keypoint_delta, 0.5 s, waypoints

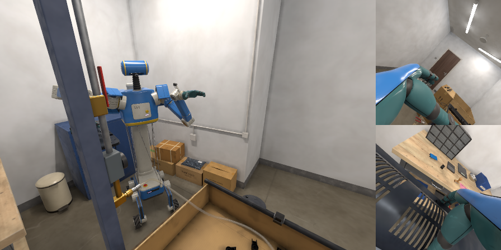R -645 343 914, 9 99 11, -81 14 -56, 96, tips 15 -23 117, 22 111 121, 4 113 122. L 42 157 1022, 19 3 -98, -98 8 -18, 96, tips 15 12 123, 21 -106 124, 4 -106 125. Base. Camera 552, -1 33 94, 100 3 0

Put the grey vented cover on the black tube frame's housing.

R499499500501500501501501501t499521506i499483505m500487502 L499500500500499501500499501 B500501506
